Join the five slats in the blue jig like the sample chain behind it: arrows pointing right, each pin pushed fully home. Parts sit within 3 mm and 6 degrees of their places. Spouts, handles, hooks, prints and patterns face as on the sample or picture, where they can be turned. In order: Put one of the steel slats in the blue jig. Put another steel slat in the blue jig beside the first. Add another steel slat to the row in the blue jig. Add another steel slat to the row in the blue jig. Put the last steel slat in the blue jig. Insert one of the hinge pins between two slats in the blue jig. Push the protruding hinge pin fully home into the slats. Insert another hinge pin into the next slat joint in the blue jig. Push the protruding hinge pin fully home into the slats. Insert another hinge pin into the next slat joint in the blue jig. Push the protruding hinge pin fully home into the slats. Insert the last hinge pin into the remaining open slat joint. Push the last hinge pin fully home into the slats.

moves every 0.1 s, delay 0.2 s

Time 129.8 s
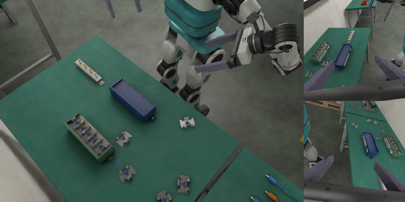C559 R469677472528567431417481447128e451678578 L542658391425561527538506592128e630676400

hold
B500500503
B500500512
B500500524
B500500536
L501500500 B500500546
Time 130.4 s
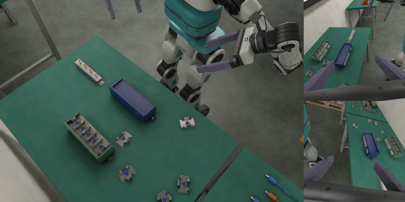C559 R469677471529567432418481446128e450678576 L543658391425561526537506593128e631676401

R501500499 L501500500 B500500555
L501500500 B500500563
B500500570
B500500574
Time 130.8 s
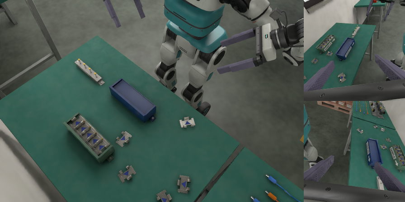C559 R475677460538567436426481435128e441678561 L559658391422561516524506597128e644676412

B500500577
B500500577
B500500576
B500500572
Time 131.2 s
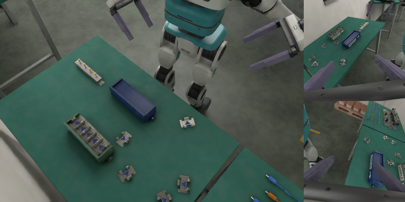C559 R488677441553567448445481419128e431678534 L587658395421561496499506600128e662677434

B500500567
L500500500 B500500560
B500500551
B500500542
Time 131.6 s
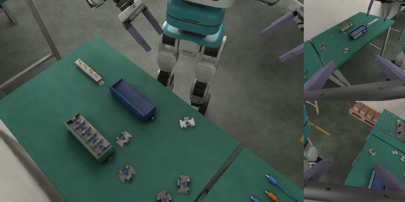C559 R503677428563567461463481409128e427678506 L609658404424561479478506597128e675677459

R499500500 B500500531
L499500500 B500500519
B501500508
R499500500 L499500499 B508500501
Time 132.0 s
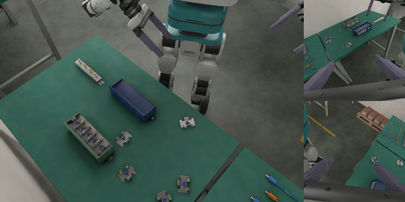C559 R512677422567567468474481405128e428678489 L621658411426561470467506594128e680677475

B521500499
B536500499
B548500500
L499501498 B556500500
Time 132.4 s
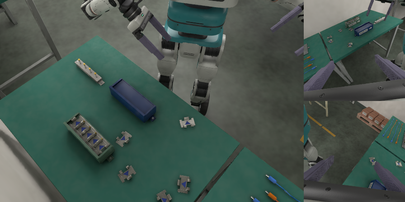C559 R511677417567567468474480405128e427678484 L620658406427561469466506594128e680676473

B558500500
R500500500 B555500499
B548500499
B537500500
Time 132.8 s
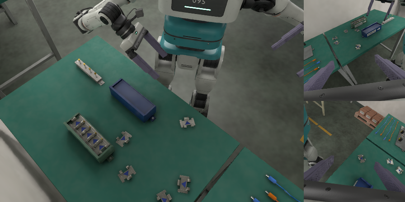C559 R506677393567567468474481405128e422678462 L614658382427561470466506594128e675676450

B523500500
hold
hold
hold
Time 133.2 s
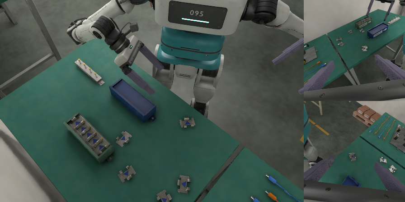C559 R502677379567567469474481405128e418678445 L611658367427561470467506594128e671676434

hold
hold
hold
hold
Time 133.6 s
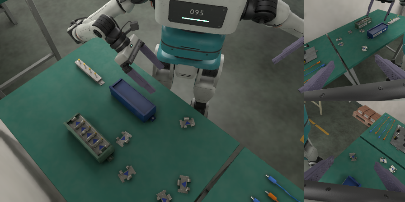C559 R503677380567567468474481405128e418678446 L611658369427561470467506594128e671676434

R502502491501505501460
R504505481502511501460
R507510471504516502460
R508514464505520502500
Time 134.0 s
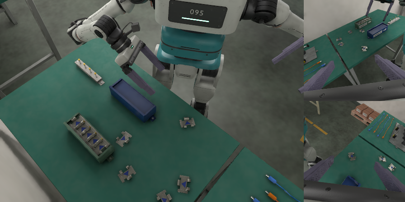C559 R503678377565568465469482407128e419678444 L611658369427561470466506594128e671676434

R509519458505522502460
R510522454504523502460
R511524452504523502474
R510525453505523502500
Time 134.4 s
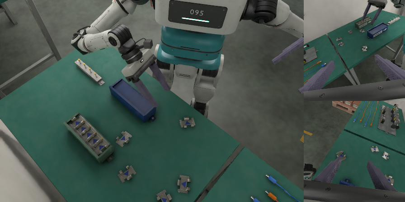C559 R507685361551573454444487418071e424680432 L611658368427561470466506594128e671676434

R510525453505523501500
R510525453505522500500
R510526454505522500500
R510526454505523500500e542505474
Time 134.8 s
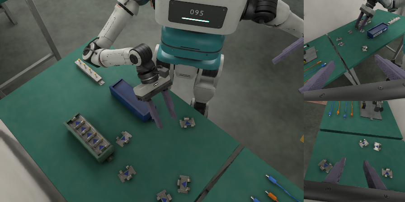C559 R512695340532577445420491441055e438683417 L611658368427561470466506594128e671676434

R511527454505523500500
R511527454505522499500e539493475
R510527454504522499500e533480473
R510526454504523499500e533470471
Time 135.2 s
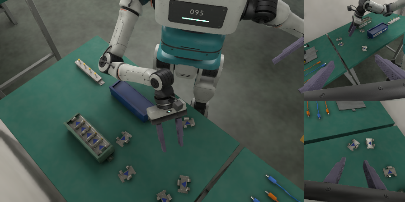C559 R516707320514582445405496470055e455684405 L611658368427561470466506594128e671676434

R509524458504522498500e536467473
R508521463504521498500e542470479
R506516471503518498500e541474485
R505512479502514498500e535478491
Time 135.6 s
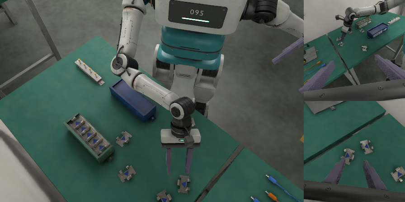C559 R520716303499586448400498498055e471673393 L611658368427561470466506594128e671676434

R502506488501508498500
R500502496500503499500
hold
hold
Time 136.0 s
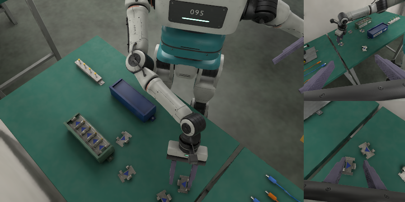C559 R522721294490588453402500520055e486663388 L611658368427561470466506594128e671676434

hold
hold
R499507502500500500466
R499514503e496501500
R499516502
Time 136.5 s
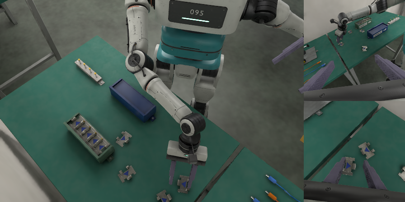C559 R522721294490587452402500520055e486664388 L611658368427561470467506594128e671676434

R500512500
R501510501
R500508500
hold
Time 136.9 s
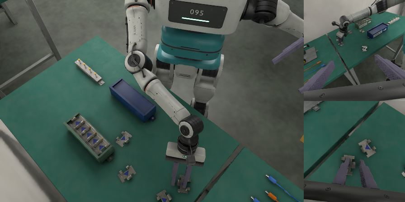C559 R522727294490587452402500520021e485665388 L611658368427561470466506594128e671676434

R500501500
R501500500500501500478
hold
R500499500500500500500
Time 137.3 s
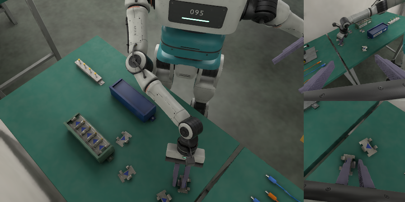C559 R522729294490587452402500520021e486665388 L611658368427561470466506594128e671676434

hold
hold
R500500500
hold
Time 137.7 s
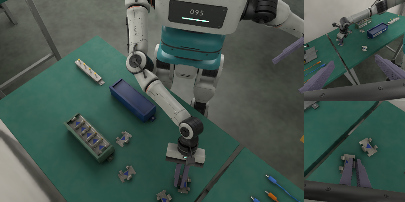C559 R522729294490587452402500520012e486665388 L611658368427561470466506594128e671676434

hold
R500492500
R499484502
R495480511500502500500
R490480523500505500500
R483480535500507500500
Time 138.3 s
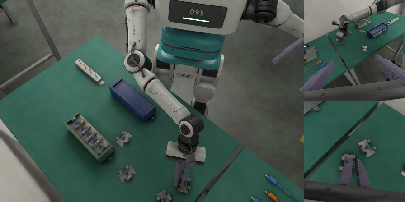C559 R521726295490587452402500520012e485664388 L611658368427561470467506594128e671676434

R479481544501509500500
R477484548501509500500
R477485549501509500500e464501510
R476487550501510500500e464494510
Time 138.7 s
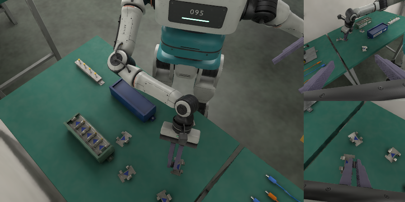C559 R514716311485587453405500531012e469666390 L611658368427561470467506594128e671676434

R476489550501510500500e465485509
R476491551501510500500e467477508
R476492551502509500500e469471508
R476494551502509500500e471468509
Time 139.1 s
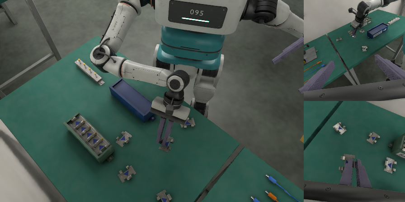C559 R504711333479587455410501543012e453664395 L611658368427561470467506594128e671676434

R475495552501510500500e473469511
R475497552501510500500e476468512
R476499551502510500500e480471512
R478501547502510500500e484475511
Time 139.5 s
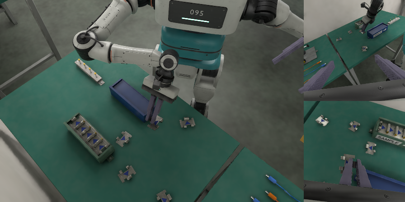C559 R495708352474587458416501554012e440652399 L611658368427561470467506594128e671676434

R481504542501509500500e489482509
R485506533501508501500e492488506
R489507523501506500500e496489504
R494504511501504500500e500492501
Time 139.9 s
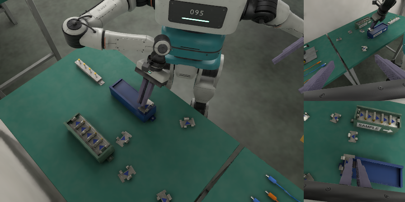C559 R485709374469587463424501565012e432641405 L611658368427561470467506594128e671676434

R499501503
R500500500
hold
R500501500
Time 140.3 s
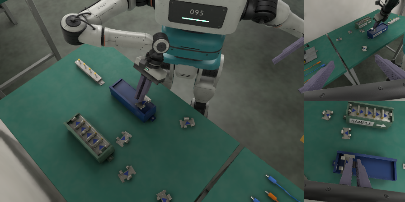C559 R483711378467588465428500569012e431638405 L611658368427561470466506594128e671676434

R501506499
R501510498499500501500
R500510497
R500507497
R501506497
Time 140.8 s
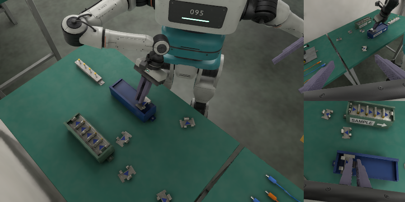C559 R483713378466587465428500569012e432640405 L611658368427561470466506594128e671676434

R503505496
R503504496
R503503497
R501503498
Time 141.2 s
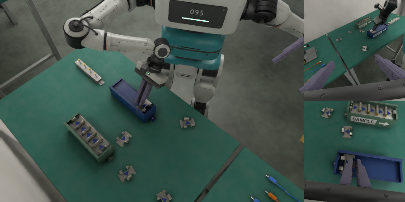C559 R483716377466587465428500569012e433642404 L611658369427561470466506594128e671676434

R500503499
hold
hold
R499501500500500500510
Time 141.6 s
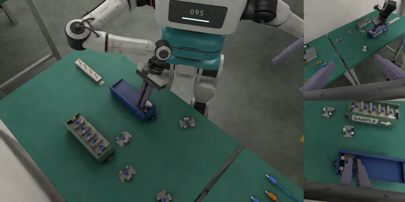C559 R484717376466587464428500569012e434642403 L611658368427561470466506594128e671676434

R500500500500500500508
hold
hold
hold
hold
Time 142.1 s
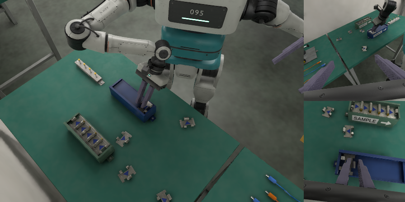C559 R484717376466587465428500569019e434642403 L611658368427561470467506594128e671676434

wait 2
R500491500
R500482498
R498482487499501501500
R496488473498502502536e504490497
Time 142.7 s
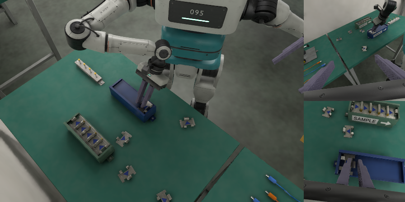C559 R484717376466587465428500569020e434642403 L611658368427561470466506594128e671676434

R494494460497503503500e507491494
R493497452496503504500
R493499448496503504500
R492502447495503504500
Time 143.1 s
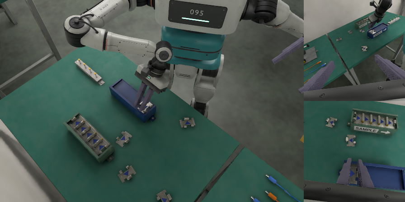C559 R482710365463585463430500571020e435637402 L611658368427561470466506594128e671676434

R492504447495503504500
R493505448495503504500
R493506448495503504500e525504485
R493508448496503505500
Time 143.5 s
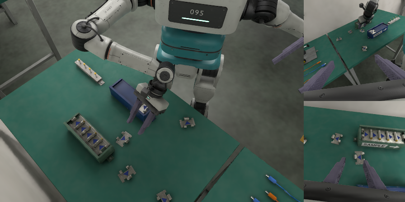C559 R479710343456581461433500575056e442638397 L611658368427561470466506594128e671676434

R493509448496503505500
R493512449495503504500
R494513453495503504500
R495513459496503505500
